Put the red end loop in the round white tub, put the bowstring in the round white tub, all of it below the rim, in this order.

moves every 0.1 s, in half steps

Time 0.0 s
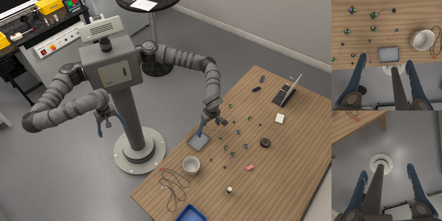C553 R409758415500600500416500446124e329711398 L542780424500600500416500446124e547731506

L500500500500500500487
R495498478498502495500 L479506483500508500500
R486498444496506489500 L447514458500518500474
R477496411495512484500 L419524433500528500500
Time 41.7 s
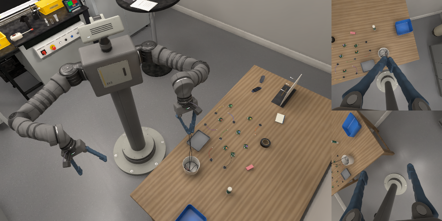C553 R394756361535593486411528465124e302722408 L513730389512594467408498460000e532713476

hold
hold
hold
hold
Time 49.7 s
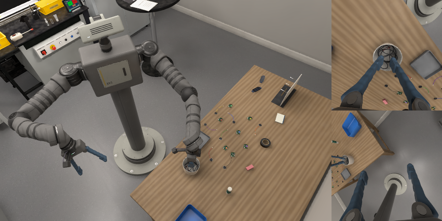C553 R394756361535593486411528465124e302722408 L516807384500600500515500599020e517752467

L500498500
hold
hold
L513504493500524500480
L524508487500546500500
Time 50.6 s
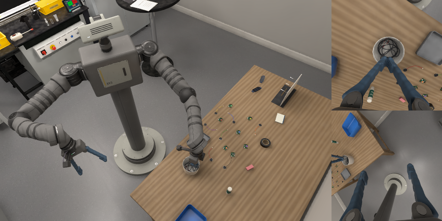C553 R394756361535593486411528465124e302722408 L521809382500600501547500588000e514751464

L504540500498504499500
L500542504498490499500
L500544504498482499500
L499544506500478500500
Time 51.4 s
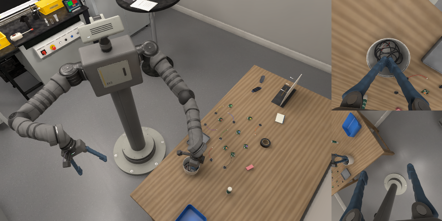C553 R394756361535593486411528465124e302722408 L521821383500600500537500593000e513757466

L480494508
L487474505
L495456502
L500438500
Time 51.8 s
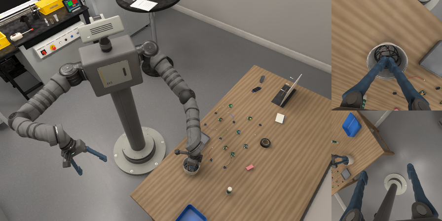C553 R394756361535593486411528465124e302722408 L519819384500600500535500593000e514757468

L503428499
L503428499
L503448499
L503470499
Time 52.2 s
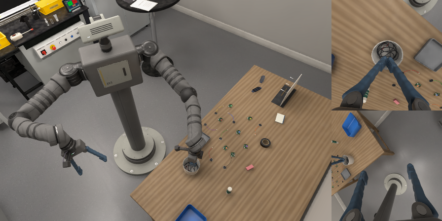C553 R394756361535593486411528465124e302722408 L519808384500600500536500593000e516753467

hold
hold
hold
hold
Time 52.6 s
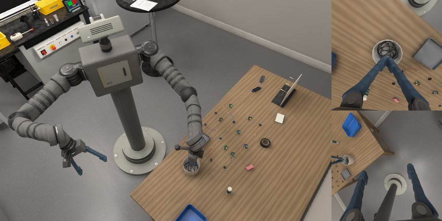C553 R394756361535593486411528465124e302722408 L519807384500600500536500593000e516752467

L494462513500500500520
L490424524500500500540
L488392534
L486382538500500500540
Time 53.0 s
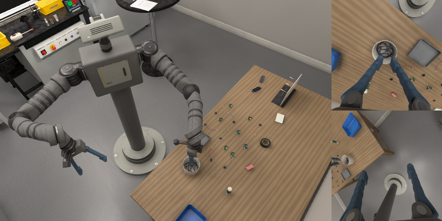C553 R394756361535593486411528465124e302722408 L518795388500600499535500594037e520749469

L485378539502500501537
L486384538502500501500
L488416528
L492452516
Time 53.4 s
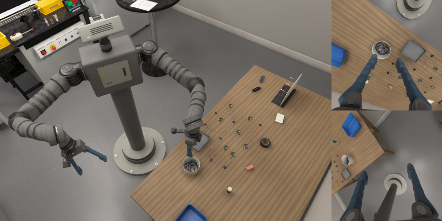C553 R394756361535593486411528465124e302722408 L516778393501600499535501593060e527739472

hold
hold
hold
hold
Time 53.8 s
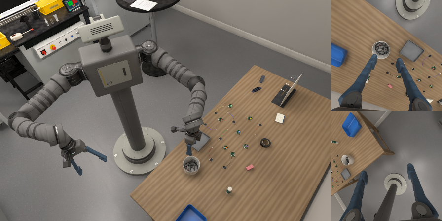C553 R394756361535593486411528465124e302722408 L516777393500600500535500594060e527737472

hold
hold
hold
hold
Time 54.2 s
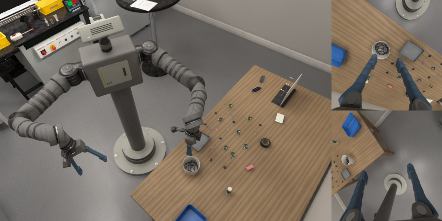C553 R394756361535593486411528465124e302722408 L516777393500600500535500594060e527737472

hold
hold
hold
hold
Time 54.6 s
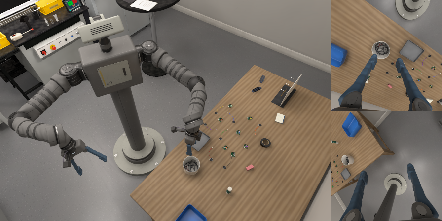C553 R394756361535593486411528465124e302722408 L516777393500600500535500594060e527737472

done
